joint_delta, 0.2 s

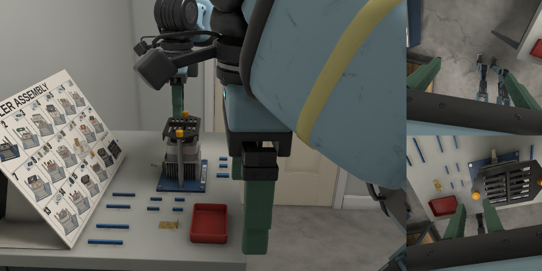R joints 127 36 -82 95 100 -103 62, 515 -179 218, 1 1 -100, -3 -100 -1, 30. L joints 130 57 -71 113 -69 115 -118, 411 287 282, 0 0 -100, 0 -100 0, 110. Torso joints 416. Base. Camera 452 575 471, 1 -92 -39, -100 -1 0

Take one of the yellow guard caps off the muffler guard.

R499500500501499500502500 B500500500
